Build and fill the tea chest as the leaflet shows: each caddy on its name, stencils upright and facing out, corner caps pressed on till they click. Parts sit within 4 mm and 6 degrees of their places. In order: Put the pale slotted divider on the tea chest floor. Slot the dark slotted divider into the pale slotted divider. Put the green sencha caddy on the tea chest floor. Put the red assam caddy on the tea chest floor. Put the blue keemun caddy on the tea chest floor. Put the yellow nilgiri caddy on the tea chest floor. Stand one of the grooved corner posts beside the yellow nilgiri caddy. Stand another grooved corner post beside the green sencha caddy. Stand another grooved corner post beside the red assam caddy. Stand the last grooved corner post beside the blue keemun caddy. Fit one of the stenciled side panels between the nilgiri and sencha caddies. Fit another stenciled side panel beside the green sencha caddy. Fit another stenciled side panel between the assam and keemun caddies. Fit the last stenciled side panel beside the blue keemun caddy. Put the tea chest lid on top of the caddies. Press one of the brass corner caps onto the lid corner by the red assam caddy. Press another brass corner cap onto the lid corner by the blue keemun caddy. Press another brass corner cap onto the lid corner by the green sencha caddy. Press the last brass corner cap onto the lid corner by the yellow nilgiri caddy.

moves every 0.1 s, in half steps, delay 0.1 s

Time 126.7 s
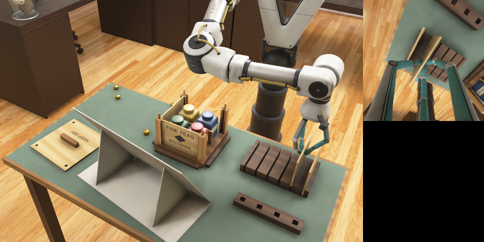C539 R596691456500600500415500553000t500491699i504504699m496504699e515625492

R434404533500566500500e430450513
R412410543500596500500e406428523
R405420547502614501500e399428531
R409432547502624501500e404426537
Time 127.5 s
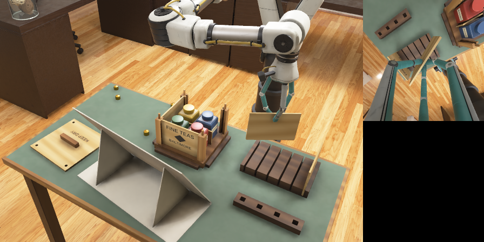C539 R570666468501600499511501599000t500491699i504504699m496504699e490607500

R425452537502630501500e432454555
R426454539502630501500
R426454539502630501500
R422456540502630501500
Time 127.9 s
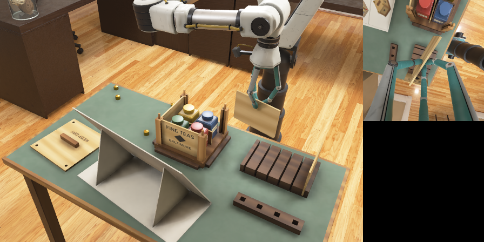C539 R557659475500600499575500566000t500491699i504504699m496504699e478600509

R419456541502628501500
R412458543502628501500
R405462547502626501500e436468600
R409476547502612501500e435458608
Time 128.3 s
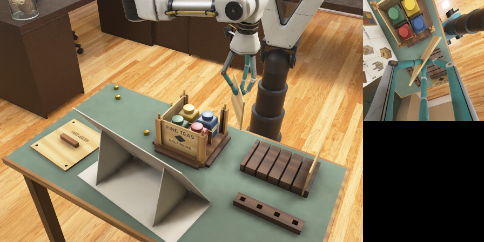C539 R542652481500600500600500497000t500491699i504504699m496504699e468597521

R422498540500586500500e448472600
R446520530500556500500e466496575
R470536516502530501500e477514550
R490536505
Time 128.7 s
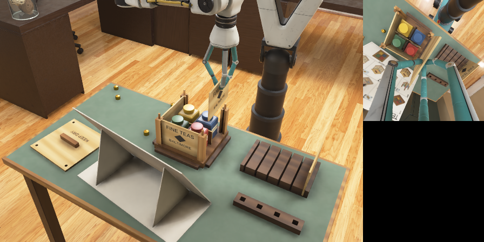C539 R529652488500600499587499451000t500491699i504504699m496504699e459592537

hold
R506510502
hold
hold
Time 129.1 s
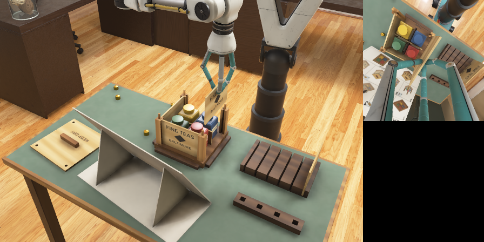C539 R529656488500600501586500448000t500491699i504504699m496504699e458594539

hold
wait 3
R501520498499500502500
R501542498499500504500
R501552498
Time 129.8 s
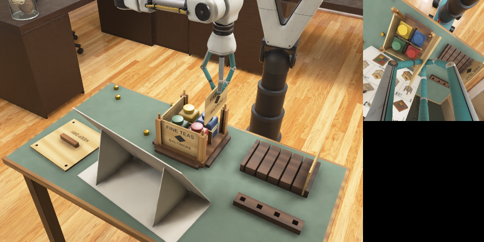C539 R529658488500600500586500448000t500491699i504504699m496504699e458594539

R502546501
R502534501
R502526501
R504516501
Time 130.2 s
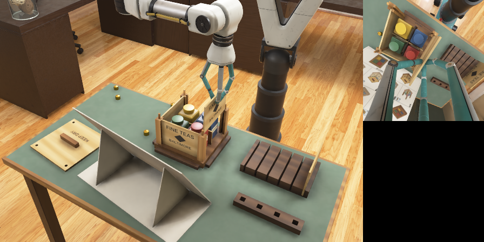C539 R528666488499600500586501448000t500491699i504504699m496504699e458598539

hold
hold
hold
R502516501
R502536501
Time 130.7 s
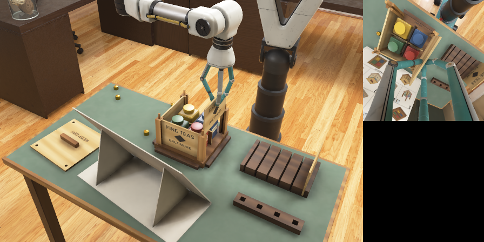C539 R528667488499600500586501448000t500491699i504504699m496504699e458599540

R501558502
R503570503
R503576503
R504578501e501530511
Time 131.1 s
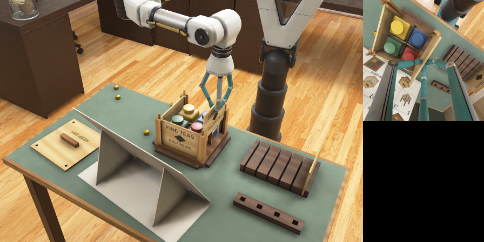C539 R528675488499600500586501448000t500491699i504504699m496504699e459603540

R504572501
R502564501
R504548501
R502534501
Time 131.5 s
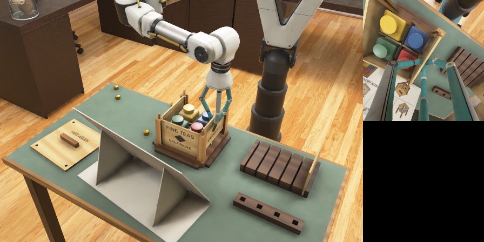C539 R528688488499600500586501448000t500491699i504504699m496504699e459608541

hold
hold
R504500501
hold
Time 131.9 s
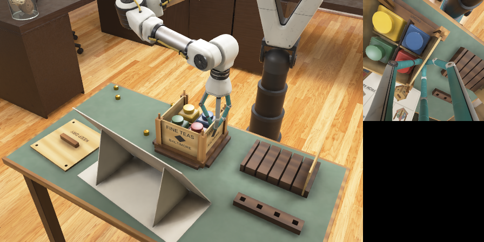C539 R528693488499600500586501448000t500491699i504504699m496504699e460611541

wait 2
Rt500514495i483489492m517489492
Rt500505499i494496498m506496498
Rt500499500i501500500m499500500
Rt500499500i501501500m499501500
Rt500499499i501501499m499501499
Rt500498500i502501500m498501500
Rt500495500i506503500m494503500
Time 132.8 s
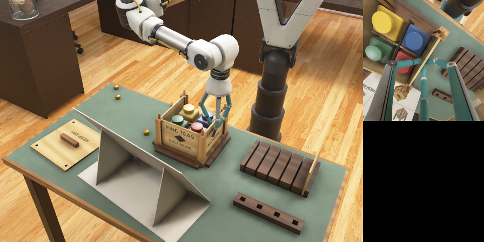C539 R528693488499600500586501448005t500489699i506505699m494505699e460611541

R502498501t500494500i507503500m493503500
Rt500497500i506502500m494502500
hold
R502494501t500498501i504501501m497501501
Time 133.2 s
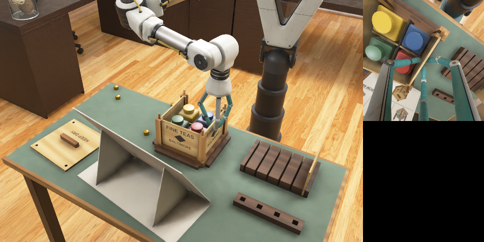C539 R528693488499600500586501448019t500483699i513508699m487508699e460611541

R502476501m497501501
R506456500500498500500t500498500i502501500
R518442495500488500500
R537440486500474500500
